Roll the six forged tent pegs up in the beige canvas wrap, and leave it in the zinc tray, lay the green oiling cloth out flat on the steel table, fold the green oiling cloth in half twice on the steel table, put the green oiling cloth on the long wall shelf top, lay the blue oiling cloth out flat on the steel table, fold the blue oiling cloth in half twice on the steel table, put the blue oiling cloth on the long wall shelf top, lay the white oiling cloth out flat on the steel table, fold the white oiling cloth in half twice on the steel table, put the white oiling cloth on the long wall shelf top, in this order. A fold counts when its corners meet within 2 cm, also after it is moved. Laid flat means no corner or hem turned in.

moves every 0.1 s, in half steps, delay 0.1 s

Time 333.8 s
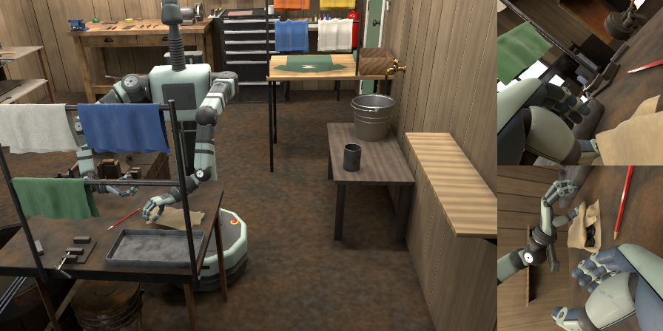C528 R366727642587455520546560434040t513514604i518565605m503566605r489566602e304680690 L392740595453580464565559548031t512483604i518439605m503439605r490439602e451660652

L487498505
L493496504500498500500
L497498502
hold
hold
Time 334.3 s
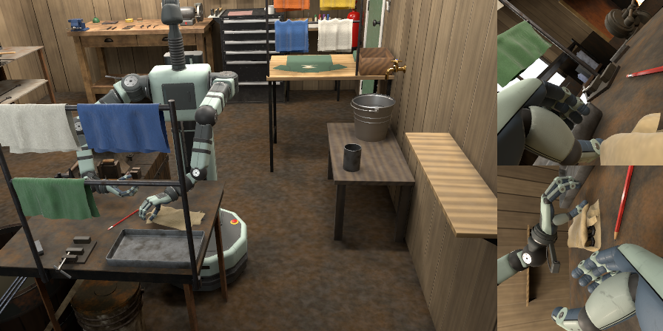C528 R366727642587455520546560434040t513514604i518565605m503566605r489566602e305680690 L389740596454581464564559549031t512483604i518439605m503439605r490439602e451660652

hold
R503492498497498502500 L503492501
R506482494493496504500 L505486497502498499500e510488497
R511470487487494505500 L509476492502496496500e518472495
R518460478481490506500m500499500 L517466490506494494500i500499500r500499500e516460491
R524456473477488513500 L528460489507492492500
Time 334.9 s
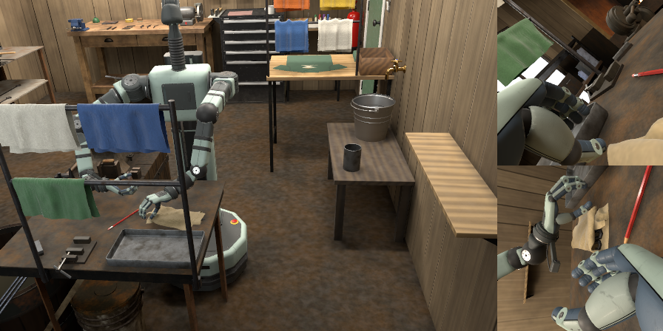C528 R368722639587460528547555431039t513514604i518565605m503566605r489566602e304675686 L391735594457583465564556552031t512483604i518439605m503439605r490439602e454654651

R524458470478486517500 L541460491510490490500t500501500i500498500m500498500r500498500
R525462467478486522500 L555460492512486489500
R525470467479486523500i500499500r500499500 L567466492513486486500t500502500
R523480468481488527500 L569478493513486486500t500502500i500499500m500498500r500499500
R524490470482488529500 L567490492514488488500i500499500r500499500
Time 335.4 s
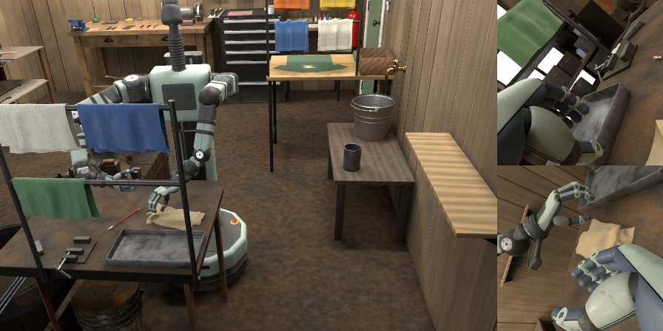C528 R374714631588485544545551427039t513514604i518565605m503565605r489565602e307660676 L406727591470590469563543565035t512484604i518437605m503437605r489437602e458636651

R523494471482488529500 L565496493514488488500t500502500i500498500r500498500
R522496469484490528500 L563498494514488488500m500499500
R521498472484490528500 L557498495514490488500t500502500i500498500m500498500r500498500
R524498473485490529500 L551498496514490488500
R524500473485490529500 L545500498513490490500t500502500
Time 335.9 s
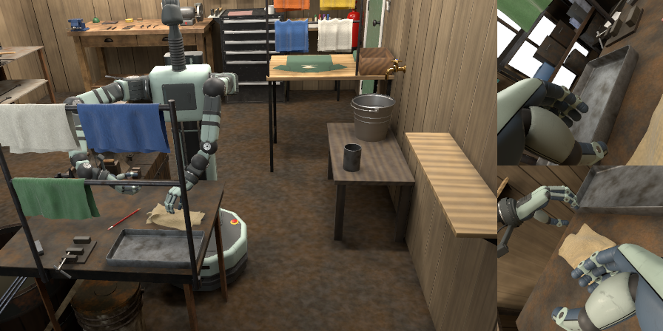C528 R379715623584513552540550423039t513514604i518565605m503565605r489565602e313650669 L421727590482596478561528574039t512486604i518435605m503435605r489434602e462631652

R521504472485490529500 L538500499509492492500i500499500m500499500r500499500
R521508472483490530500t500501500 L535500501509492492500i500499500r500499500
R522510474483490530500 L531502503509492492500t501501500i500498500m500499500r500498500
R520512475485490529500 L527502503509492495500t501501500
R520512475485490529500 L522502502509494495500
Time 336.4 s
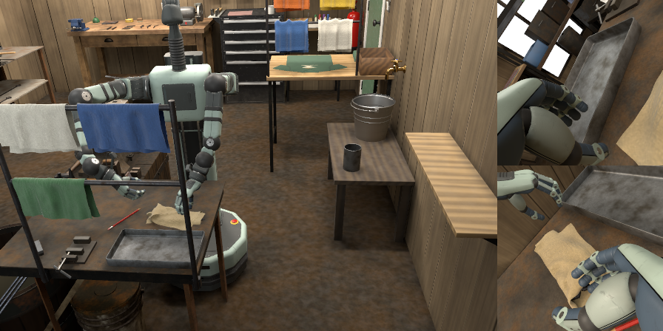C528 R384718615571542556533549420038t513514604i518565605m503565605r489565602e325639661 L430728589491599487556516581043t512488604i518433605m503433605r489433602e463627653

R521512477484490528500 L515502503509494495500t500501500
R523512480484492528500i500499500m500499500 L513502502504496495500m500499500
R521514481483492530500 L511502503503496498500
R521514481483492530500 L511502503505496497500
R520514482482490529500 L509502504505496497500
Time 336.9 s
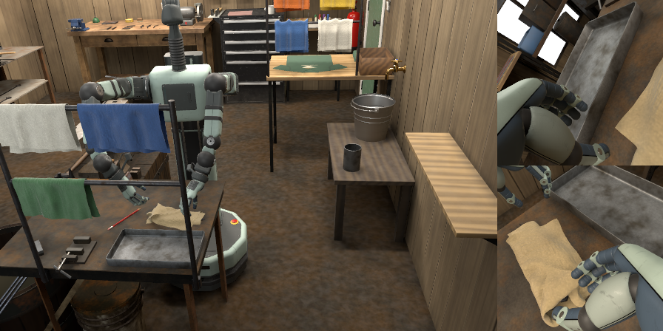C528 R389723608549570552527545415037t513514604i518564605m503564605r489565602e343630655 L435729590495600493552509585044t513489604i518432605m503432605r489432602e463627653

R521512484482490529500r500499500 L506502503503496498500t500501500
R519512485483492530500 L504502502503496498500
R520512486485492529500 L502502503503496498500
R518512487485492529500 L502502503503498498500
R518510487485492529500 L502500503503498498500i500499500r500499500
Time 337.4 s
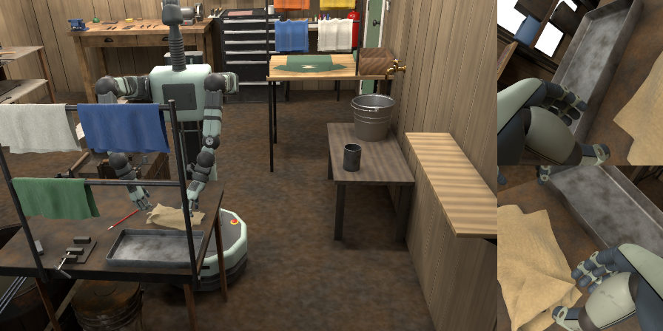C528 R393727603524587543523538410037t513514604i518564605m503564605r489564602e360626654 L436730590498600496550504587045t513490604i518432605m503432605r489432602e462627653

R516510488485492529500 L502500503503498498500
R516508488485492529500 L501500502503498498500
R514508492486494528500 L501502502503498498500
R512506493488494523500 L499502503502498499500
R507504496491496517500 L499500503502498499500
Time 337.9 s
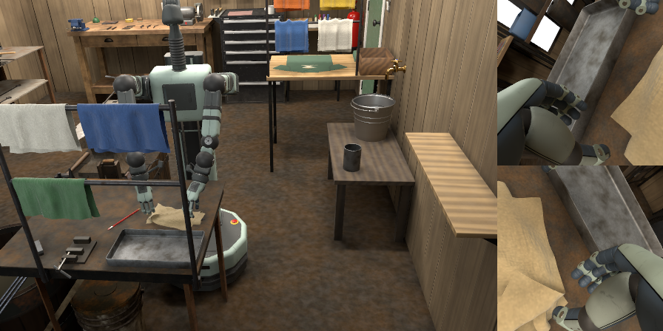C528 R396730600500594533520533408037t513514604i518564605m503564605r489564602e374625655 L436731590499600499548501588045t513490604i518432605m503432605r489431602e462627653

R503502498494498510500
hold
hold
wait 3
R498500504 L499498503
hold
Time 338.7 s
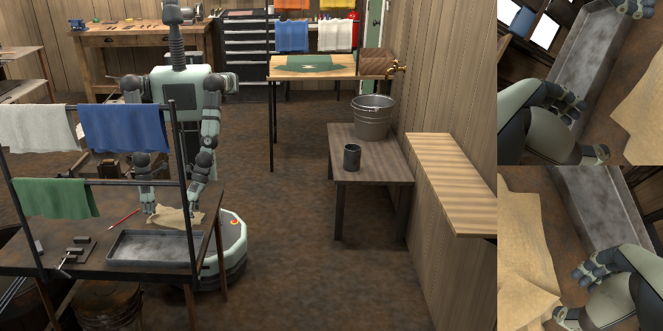C528 R397731599494595530519531407037t513514604i518564605m503564605r489564602e380626656 L436731590500600500547500588045t513490604i518432605m503432605r489431602e461627653

hold
hold
R501500502501500502500
R504502502503498501500t500501500m500499500
R508506502505496502500
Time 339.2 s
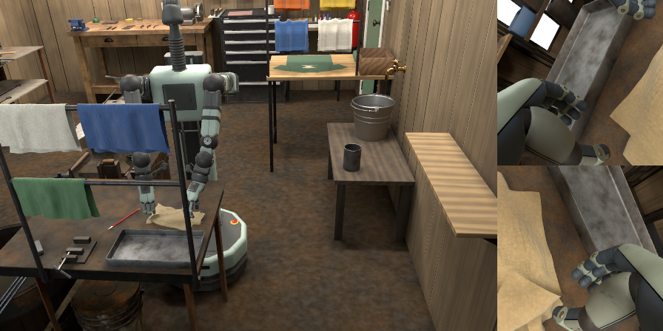C528 R397731599493595531520532407037t513515604i518564605m503564605r489564602e380626656 L436731590500600500548500588045t513490604i518432605m503432605r489431602e461627653

R512510500508494502500i500499500r500499500
R513516499511492503500
R514518501511492503500
R511518503511492503500
R508518502511492503500
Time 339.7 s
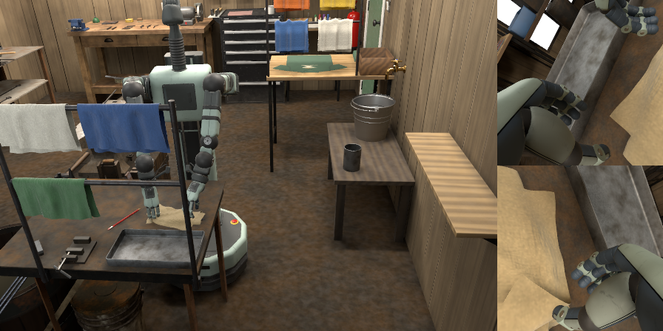C528 R400735599489592538524540411035t513515604i518563605m503563605r489564602e381632655 L436731590500600500548500588045t513490604i518432605m503432605r489431602e461627653

R505518504511492503500
R502520508508494502500
R497520511508496502500
R496518514506496503500
R495512516505496502500
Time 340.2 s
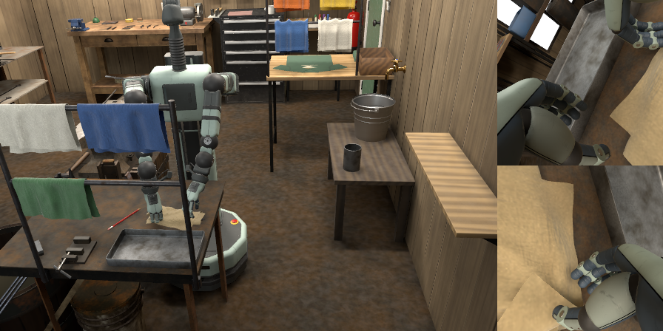C528 R400741601484587546528549417035t513515604i518563605m503563605r489564602e382641653 L436731590500600500548500588045t513490604i518432605m503432605r489431602e461627653

R495506519
R492500523
R492498527
R494496526
R497496523
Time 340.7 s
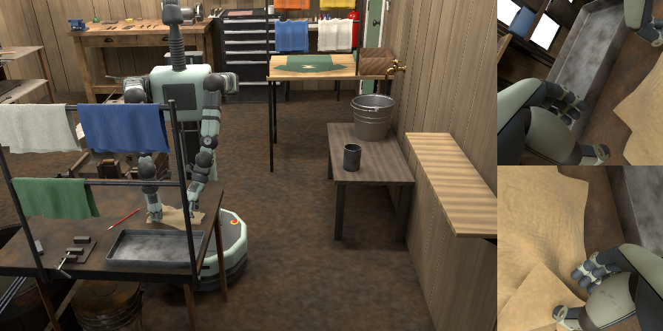C528 R399742606483587547529550418035t513515604i518563605m503563605r489564602e382638654 L436731590500600500548500588045t513490604i518432605m503432605r489431602e461627653

R501492518
R503490517
R502490512
R500494509
hold
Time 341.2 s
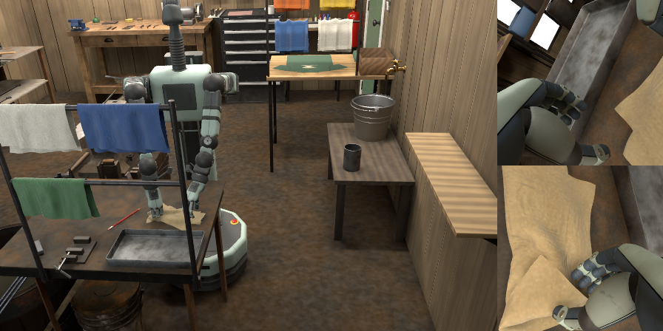C528 R399740610483587547529550418035t513515604i518563605m503563605r489564602e383633655 L436731590500600500547500588045t513490604i518432605m503432605r489431602e461627653

hold
R499498503 L497500502
R499496503 L493504504502500499500i500501500
R499492503i499499500 L489508504503500498500
R498490501 L487510505507500496500t500499500r500501500
R497488502 L484514504509500495500m500501500
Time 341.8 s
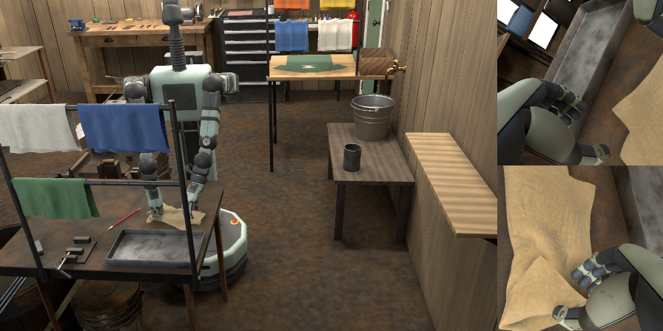C528 R399739610483587547529550418035t513515604i517563605m503563605r489564602e383632655 L434732591501600502548498588045t513490604i518432605m503432605r489431602e459628653

R494486501 L482520505509500495500i500501500r500502500
R493484499497500499500i501500500 L482524505509500495500t500495500i500503500r500501500
R491482496492502498500 L482524505509500495500t500499500i500501500
R486480492486506496500 L483524507507500496500
R480480489483508494500 L485524506507500496500
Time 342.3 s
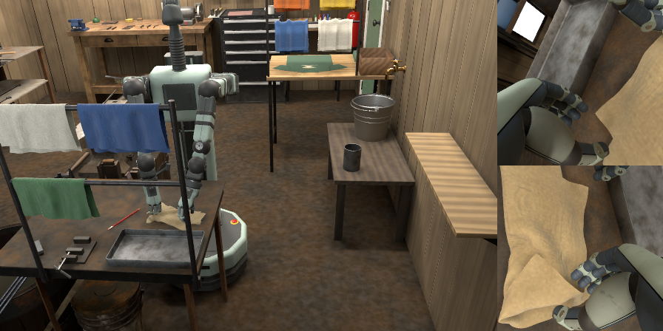C528 R398736609484588545529547417035t513515604i518562605m503563605r489564602e382629656 L431737592505599510547489587041t513487604i518434605m503433605r489433602e456633652

R479482487481508495500 L489526504507500496500
R481486488483506494500 L492524502505500497500
R485490490486504496500 L497518502
R490492494492502498500 L501512502
R495494498 L502508503
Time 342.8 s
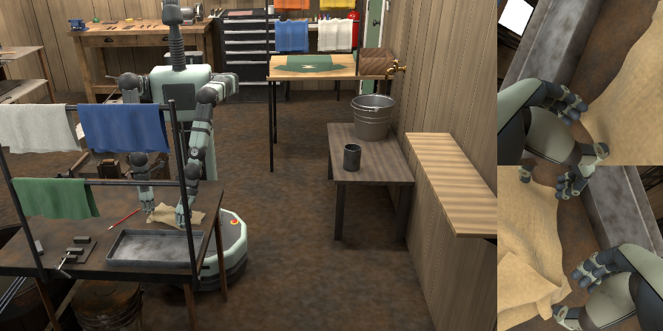C528 R393732605491594532526533409035t513515604i518562605m503563605r489564602e378623657 L428744592508599515547483587042t513488604i518434605m503433605r489433602e453640651

R496496500497500499500 L501504502
R498498501
hold
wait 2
L498500501t500499500i500502500m500502500r500502500
L499500503502500499500t500495500i500503500r500505500
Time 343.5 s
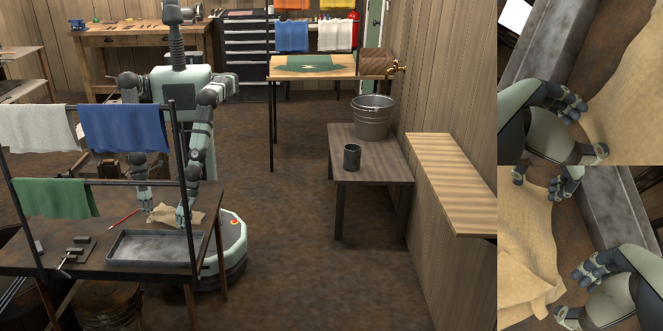C528 R392732604491595530526531408035t513515604i518562605m503563605r489564602e378623657 L428745592508599515547483587042t513488604i518434605m503433605r489433602e454641651

L501500506503500498500t501484498i500508499m501504499r500506500
L504500507503500498500t502474493i499514497m501507498r500505500
L503498505503500498500t503471490i499517496m500510498r500505500
L503498505503500498500t502482493m500509499r500506500
L501498506505500497500t498517506i501493503m500498502r500501500
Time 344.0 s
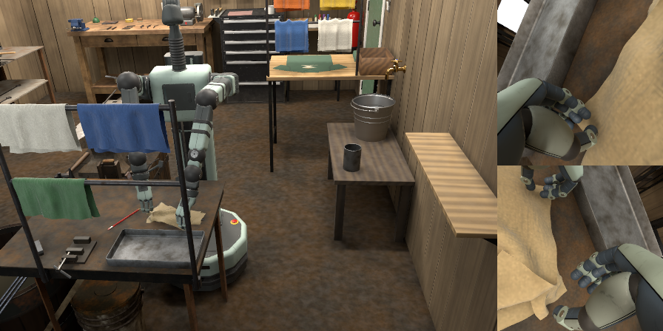C528 R392732604491595530526531408035t513515604i518562605m503563605r489564602e378623657 L428746593509598518547480586000t515460597i517451602m503443603r489441602e453641651

L501498506505500497500t498518507i501492503m500496502
L501498506505498497500t498518505i501492502m500497501
hold
hold
hold
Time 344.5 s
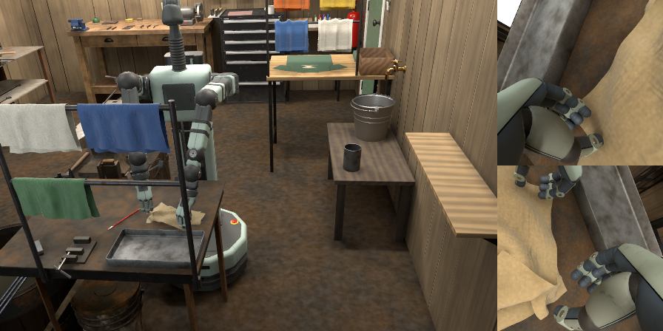C528 R392732604491595530526531408035t513515604i518562605m503563605r489564602e378623657 L429746594511597522545476586025t512479604i518442605m504441605r489441602e453641651

hold
hold
L500498500494502501500t500503500i499496500m500498500r500498500
L499498498489502504500
L499498498490500506500t500505500i499492500m500495500r500495500
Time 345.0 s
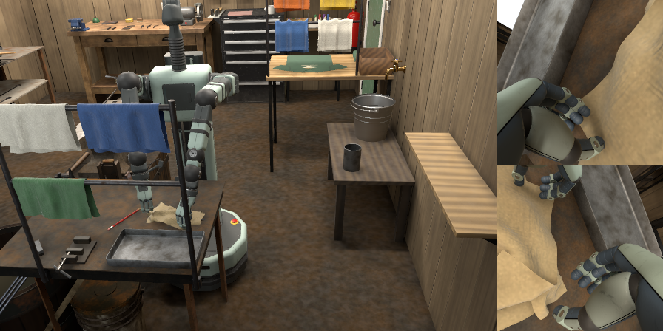C528 R392732604491595530526531408035t513515604i518562605m503563605r489564602e378623657 L429746594510598518547480586030t512481604i517439605m503440605r489439602e453641651

L498498497493498504500t500502500i500497500m500498500r500498500
L498498497495500503500t500505500i501496500m500496500r500496500
L496498498t500505500i501497500m500496500r500495500
L497500499500500500500r500496500
L498500501505500497500
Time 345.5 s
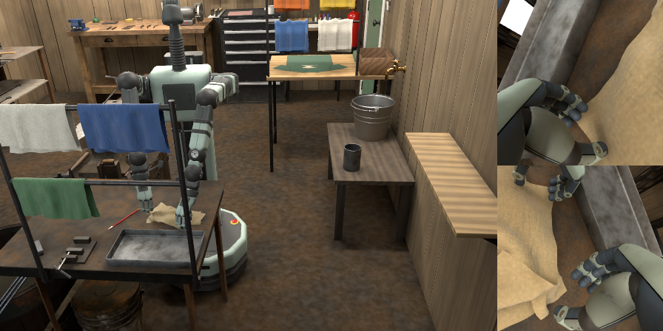C528 R392732604491595530526531408035t513515604i518562605m503563605r489564602e378623657 L428746592507599514547484587041t512487604i518434605m503434605r489434602e453641651

L499500503509500495500
L501502502509500495500
hold
hold
L500504504502500499500
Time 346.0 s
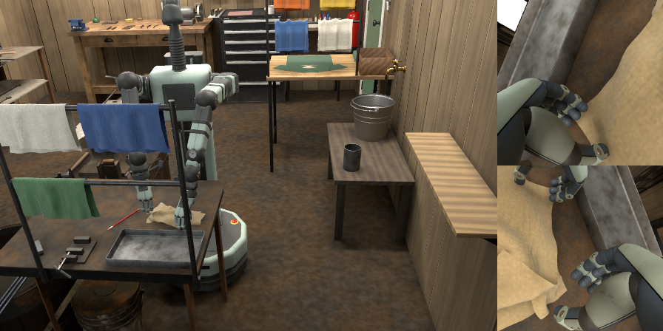C528 R392731604491595530526531408035t513515604i518562605m503563605r489564602e378623657 L428745592510598519546479586042t512488604i518434605m503433605r489433602e453642651

Li499499501
Lm500499501
Li500498501
L503504505
Li500497500m500499500
Lt501498501i500501500m500501500r500503500
L503506505503500498500t501493500i500504500m500502500r500506500
L504506507505500497500t500497500i500503500m500503500r500503500
L505506509507500496500t500495499i500503499r500503500
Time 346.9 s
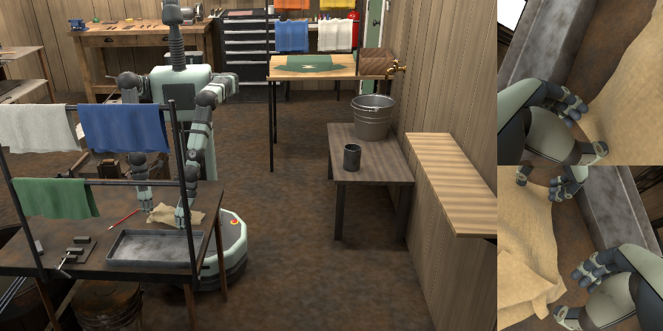C528 R392732604491595530526531408035t513515604i518562605m503563605r489564602e378623657 L428745592511597520546477586036t513484604i517437605m503435605r489437602e452643651

L504504511507500496500t501488498i500507499m500505499r500505500
L503504510507500496500t500499500i500501500m500502500r500501500
L502502508507500496500t500501500r500502500
L502502508507500496500t500491498i500505499m500503500r500504500
L502502508507500496500t502478493i500512497m500506498
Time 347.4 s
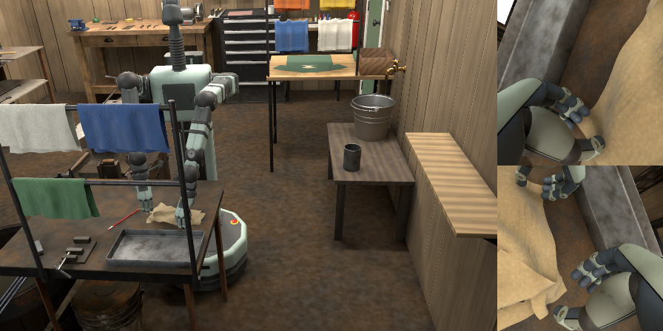C528 R392732604491595530526531408035t513515604i518562605m503563605r489564602e378623657 L428746593513596525545472584027t513480604i517441605m504439605r489440602e452643651

Lt502475491i500514496m500507498r500504500
L501500502t501487495i500508498m500505499r500504500
Lt498519506i500489503m500496502r500497500
hold
hold
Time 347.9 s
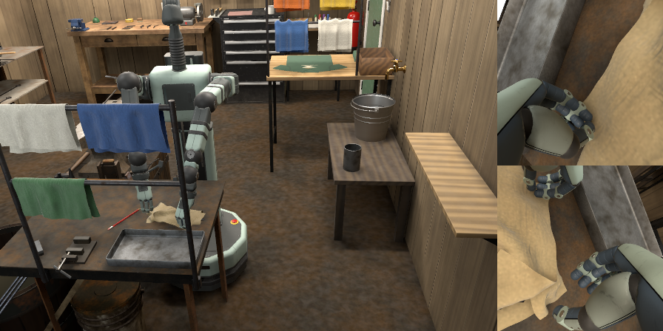C528 R392732604491595530526531408035t513515604i518562605m503563605r489564602e378623657 L429746594515595527545469584010t513469602i517447604m504445604r489443603e451644651

Li500494501m500497501
Lm500497501
Li501495501
L501500502i501495501
Li501494502
Lm500497501
hold
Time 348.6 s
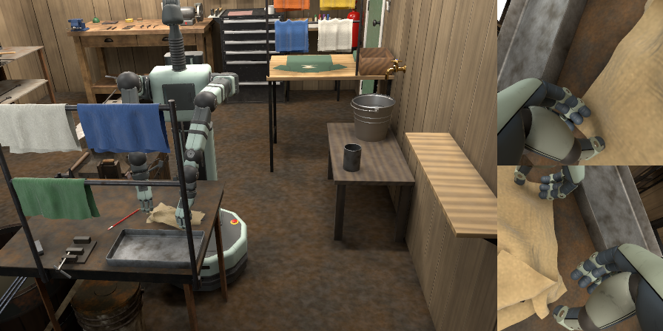C528 R392731604491595530526531408035t513515604i518562605m503563605r489564602e378623657 L429745594515595527545469584027t512480604i518442605m504440605r489441603e452644651

L500502504i500494501
Lm499499501
hold
L499502503502500499500
L499502503503500498500m500500501
L499504503507500496500
L499504503510500494500m500501500
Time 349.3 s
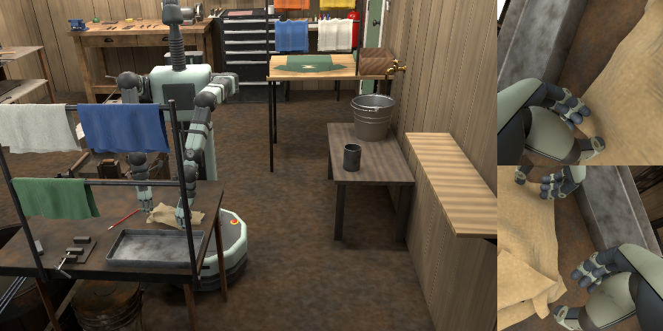C528 R392731604491595530526531408035t513515604i518562605m503563605r489564602e378623657 L429745594515595528545468583028t512480604i518441606m503440606r489441603e451644651

L499504503514500492500i500495500
L499504503517500493500
L503506501513498495500
L507504501509496495500
L512504498505494497500
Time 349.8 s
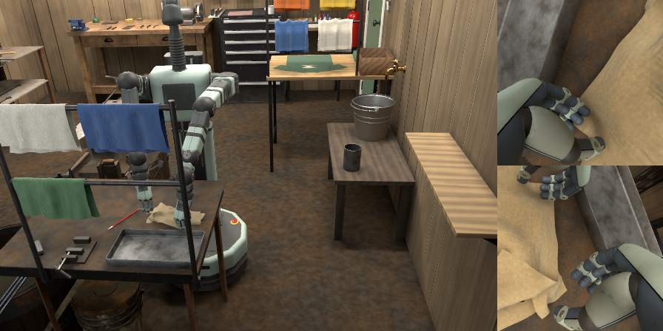C528 R392731604491595530526531408035t513515604i518562605m503563605r489564602e378623657 L429745593520590538542457580026t512480604i517442605m503442605r489441603e450651652

L518504495503492498500m500499500
L522504494503492498500
L523504496503492498500
L522504499502492499500
L522504502498492501500i500495502
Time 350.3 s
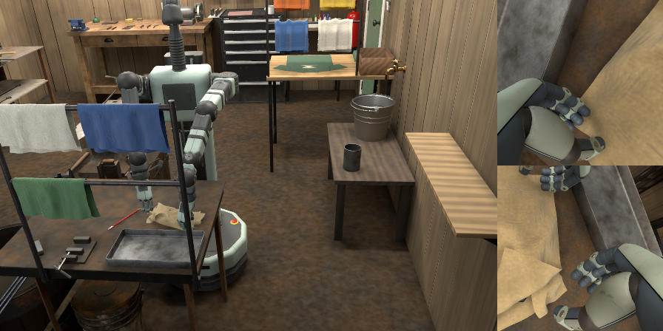C528 R392731604491595530526531408035t513515604i518562605m503563605r489564602e378623657 L432745591519589542537454581027t512480604i518441605m503442605r489441603e452655651

L520504503497490502500
L520504503496490500500
L522506502497490499500
L522506502497490499500
L520506503497492502500
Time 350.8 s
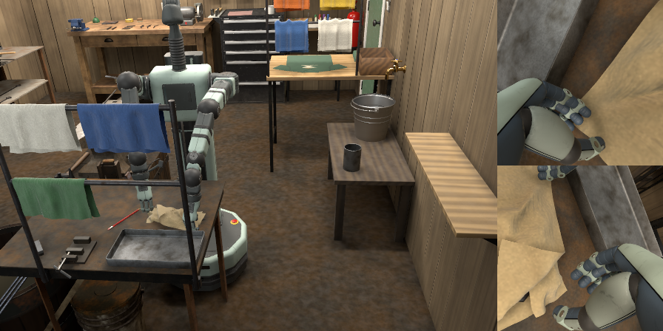C528 R392731604491595530526531408035t513515604i518562605m503563605r489564602e378623657 L437745589514590541530457585026t512480604i518443606m503441605r489441603e455651650

L516506505497492502500
L515506506i501493500
L512506505499496498500i501492500
hold
hold
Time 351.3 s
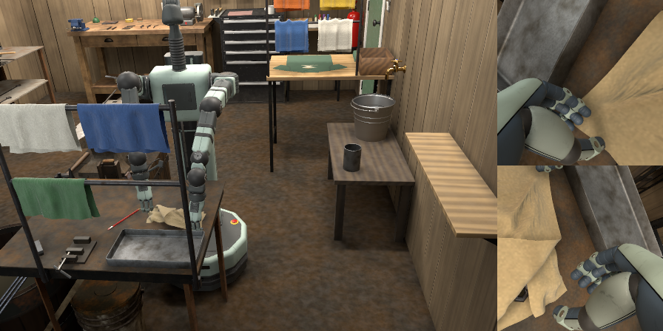C528 R392731604491595530526531408035t513515604i518562605m503563605r489564602e378623657 L440745589512592539526460588027t512480604i518442605m503441605r489441603e456649650

Li500493501
hold
Rm500499500
R502498503t500501500
R505498504t500500501r500499500 Li499493502
R510496506503498501500t500501500 Lm501500500
R515496510i500499500m500499500
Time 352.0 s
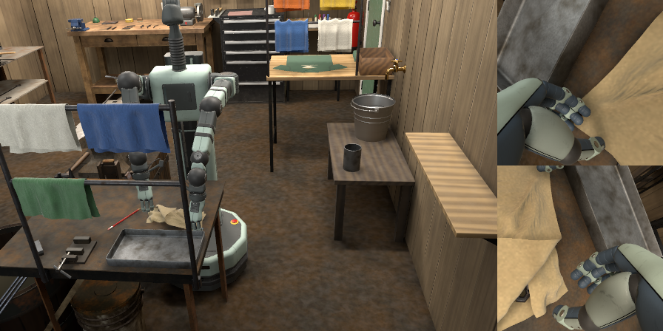C528 R393731605491595530526531409034t513515605i518562605m503562605r489563602e378622657 L440745589512592538526460588027t512480604i518442605m503441605r489441603e456649650

R521496513504498502500t500502500r500499500 Li500492501
R525498516505496502500t500506499i500496499m500498499r500498500e500502500 Lm499500500
R528498516505496502500t500501500i500499500m500499500e496504498 Lm499500500
R525498516505496502500e499504498
R528500516e502504499
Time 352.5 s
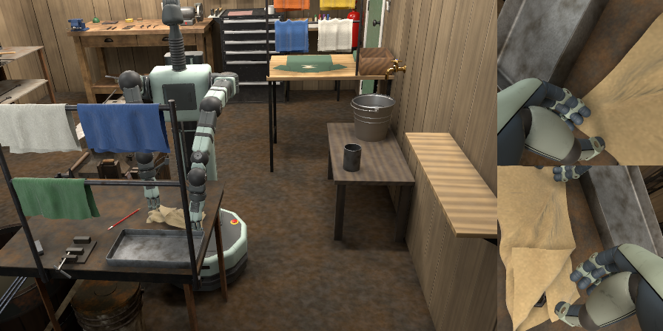C528 R399731609489593534528536411029t513519604i518560605m503561605r489561602e379622657 L440745589512592538526460588027t512480604i517442606m503441605r489441603e456649650

R529502518503498501500e508508498
R531506519503498501500e508510498
R532508521504498502500e504514495
R529508518504498502500
R525508516503498501500
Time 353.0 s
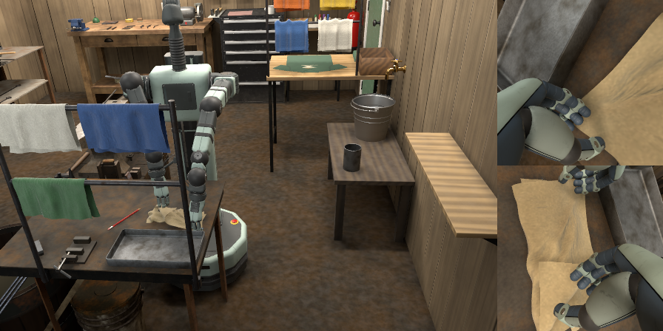C528 R407732613487592536529539413030t513518604i518561605m503561605r489561602e381623657 L440745589512592538526460588027t512480604i517442606m503441605r489441603e456649650

R520510511503498501500 Li500491500
R514514508503498501500e501522493
R509518504e494526490
R504520502e494526490 L500506504
R501516502
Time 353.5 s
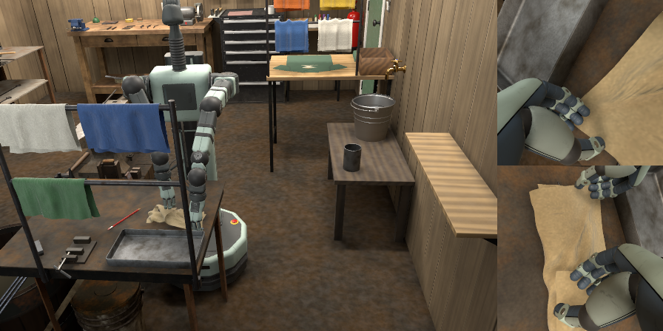C528 R411736615486591538530541414030t513518604i518561605m503561605r489561602e382628656 L440745589512592538526460588027t512480604i517441605m503441605r489441603e456649650

R499512503 Li501492502
L501506506
R500502500
hold
hold
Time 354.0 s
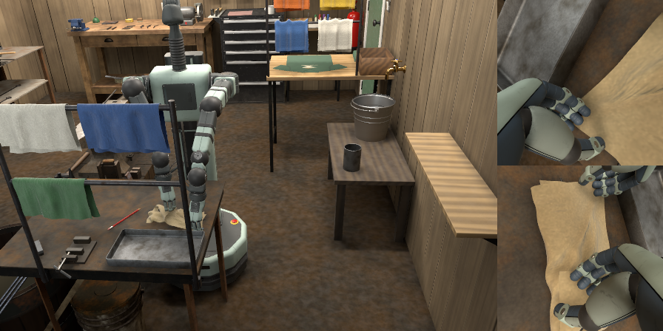C528 R411738615486591538530541414030t513518604i518561605m503561605r489561602e382629655 L440745589512592538526460588027t512480604i518441605m503441605r489441603e456649650

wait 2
R499500503
R500502504
R503506505
R503508505
R502506503
R500504504 Li500492501
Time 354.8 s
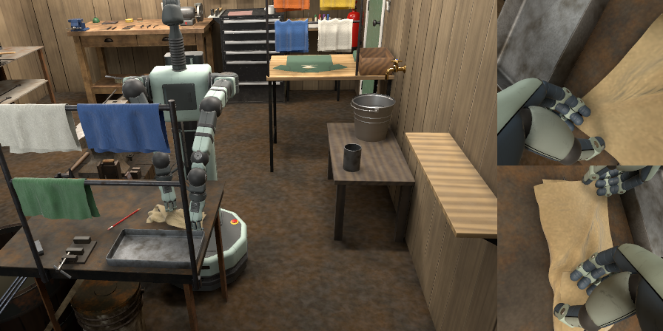C528 R411739616486591538530541414030t513518604i518561605m503561605r489561602e382630655 L440745589512592538526460588027t512480604i518441605m503441605r489441603e456649650

hold
hold
R500500500
hold
hold
